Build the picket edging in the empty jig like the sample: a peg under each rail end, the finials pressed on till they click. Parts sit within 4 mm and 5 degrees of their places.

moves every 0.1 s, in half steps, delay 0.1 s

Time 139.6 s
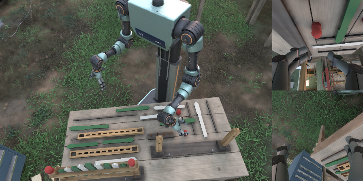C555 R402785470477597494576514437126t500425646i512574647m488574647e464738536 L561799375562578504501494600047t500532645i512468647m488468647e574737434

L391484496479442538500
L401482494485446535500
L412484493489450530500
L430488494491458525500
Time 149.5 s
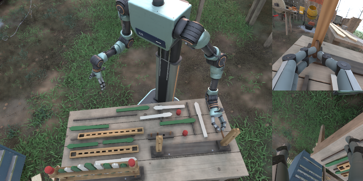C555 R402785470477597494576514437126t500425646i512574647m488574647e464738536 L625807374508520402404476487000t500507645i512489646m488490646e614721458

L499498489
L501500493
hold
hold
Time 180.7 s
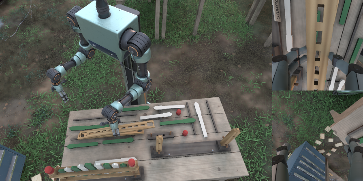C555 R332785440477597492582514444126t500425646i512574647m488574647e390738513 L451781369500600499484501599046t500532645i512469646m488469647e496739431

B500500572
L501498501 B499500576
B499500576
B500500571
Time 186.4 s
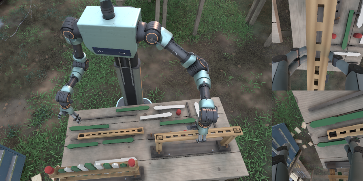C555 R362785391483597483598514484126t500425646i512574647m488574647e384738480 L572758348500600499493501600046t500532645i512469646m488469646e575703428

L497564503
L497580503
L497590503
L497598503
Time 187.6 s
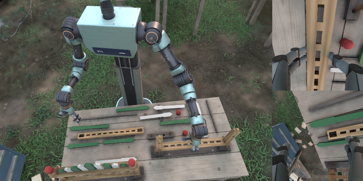C555 R362785391483597483598514484126t500425646i512574647m488574647e384738480 L572802348500600499493501600046t500532645i512469646m488469646e555719423

hold
hold
hold
L499498501t500488498i500510498m500511498
Lt500499500i500501500m500501500
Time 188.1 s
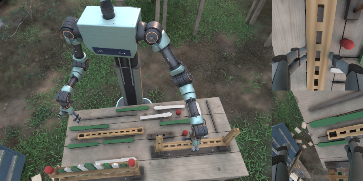C555 R362785391483597483598514484126t500425646i512574647m488574647e384738480 L572802348500600499493501600046t500532645i512469646m488469646e555719423

Lt500501500i500498500m500498500
Lt500502500i500497500m500497500
Lt500503500i500496500m500496500
Lt500507500i500493500m500493500
hold
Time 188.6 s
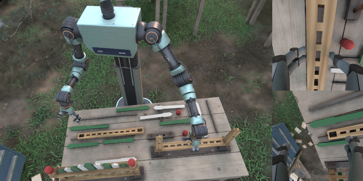C555 R362785391483597483598514484126t500425646i512574647m488574647e384738480 L572802348500600499493501600054t500536645i512466646m488466647e555719423

Lt500504500
Lt500501500
hold
L500494503
L500490503
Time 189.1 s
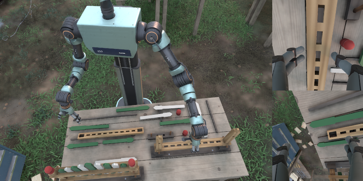C555 R362785391483597483598514484126t500425646i512574647m488574647e384738480 L572802348500600499493501600063t500541645i512461646m488461647e555719423

L500480503
L497472503
L497462503
L496452507
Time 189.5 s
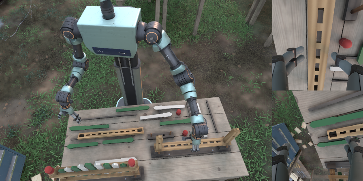C555 R362785391483597483598514484126t500425646i512574647m488574647e384738480 L572797348500600499493501600063t500541645i512461646m488461647e558719425

L483450519504498498500
L458456540510494495500
L431472561512490492500
L416490575514484491500
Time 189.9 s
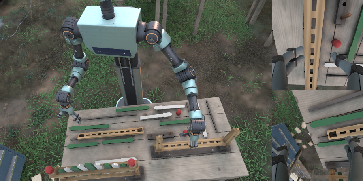C555 R362785391483597483598514484126t500425646i512574647m488574647e384738480 L564789355504600504489496599063t500541645i512461646m488460647e561719432

L408506578512474489500
L402514576511466488500
L400516566508458488500
L394516555505450488500
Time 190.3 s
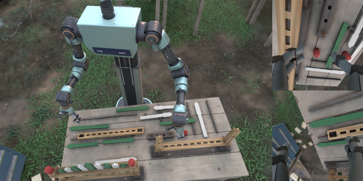C555 R362785391483597483598514484126t500425646i512574647m488574647e384738480 L544791371510599513466491593063t500541645i512461646m488460647e551728442

L389514540501442487500
L384510524501436487500
L388504504501436487500
L396500487502440489500
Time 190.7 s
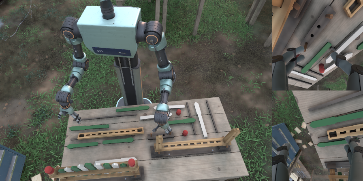C555 R362785391483597483598514484126t500425646i512574647m488574647e384738480 L521794376512598519429495570063t500541645i512461646m488460647e529737444

L411500476501448490500
L435504473501462493500
L458510478501476496500
L480514487500486497500
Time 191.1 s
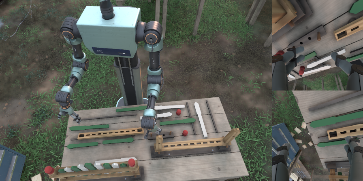C555 R362785391483597483598514484126t500425646i512574647m488574647e384738480 L506795371511597523411499546063t500541645i512461646m488460647e514737436

L493514496
hold
hold
hold
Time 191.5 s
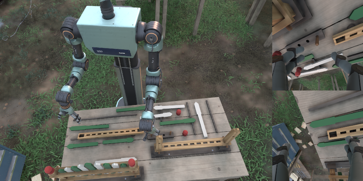C555 R362785391483597483598514484126t500425646i512574647m488574647e384738480 L505797371511596524410500544063t500541645i512461646m488460647e512737435

hold
hold
L503500500
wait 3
L502508504t500492500i500508500m500508500
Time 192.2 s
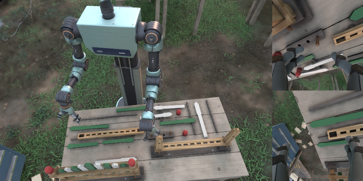C555 R362785391483597483598514484126t500425646i512574647m488574647e384738480 L505797370511597523410500544063t500541645i512461646m488460647e513737435

L502520504t500488500i500512500m500512500
L500538506t500488500i500512500m500512500
L500546503t500488500i500512500m500512500
L500544503t500492498i500505499m500506499
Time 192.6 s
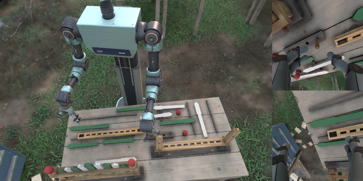C555 R362785391483597483598514484126t500425646i512574647m488574647e384738480 L505804371511596524410500544038t500528646i512473647m488473647e512737435

L500532500t500497500i500502500m500502500
L500520500t500494499i500505499m500505499
L499510501t500485495i500512497m500512497
L500504503t500499500i500501500m500501500
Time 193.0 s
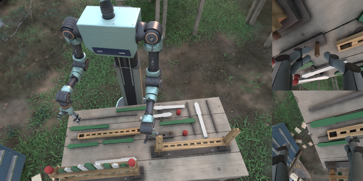C555 R362785391483597483598514484126t500425646i512574647m488574647e384738480 L505809371511597524410500544021t500519644i512480645m488480645e512737434

Lt500504502i500498501m500498501
Lt500508503
hold
Lt500497500i500503500m500503500
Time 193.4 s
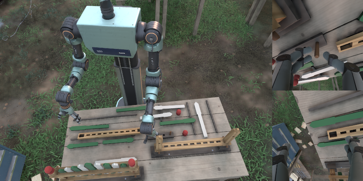C555 R362785391483597483598514484126t500425646i512574647m488574647e384738480 L505810371511597523410500544027t500523645i512478646m488479646e512737434

Lt500495500i500504500m500504500
Lm500504500
Lt500496500i500504500m500504500
Lt500496500i500504500m500504500
Lt500496500i500504500m500504500
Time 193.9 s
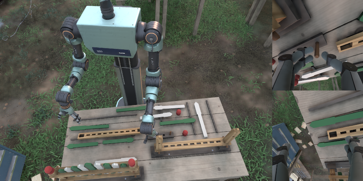C555 R362785391483597483598514484126t500425646i512574647m488574647e384738480 L505810371511597523410500544016t500517645i512483646m488483646e512737434

Lt500496500i500504500m500504500
Lt500496500i500504500m500504500
Lt500496500i500504500m500504500
Lt500496500i500504500m500504500
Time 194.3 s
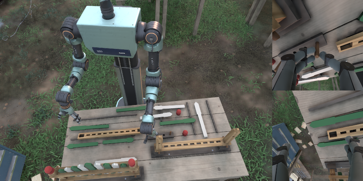C555 R362785391483597483598514484126t500425646i512574647m488574647e384738480 L505810371511597523410500544007t500512645i512488646m488488646e512737434

Lt500496500i500504500m500505500
Lt500501500i500499500m500505500
Lt500501500i500499500m500505500
Lt500497499i500502499m500501499
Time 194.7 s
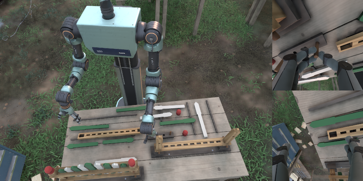C555 R362785391483597483598514484126t500425646i512574647m488574647e384738480 L505809371511597523410500544003t500511646i512489647m488492647e512737434

Lt500493498i500505499m500503498
Lt500495498i500504499m500501498
Lm500502499
L500494503i500504499
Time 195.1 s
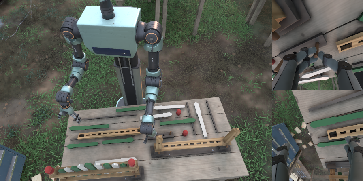C555 R362785391483597483598514484126t500425646i512574647m488574647e384738480 L505810371511597523410500544001t500509645i512489647m488493646e512737434

L500486503
L500478503
L500472500
L500466500
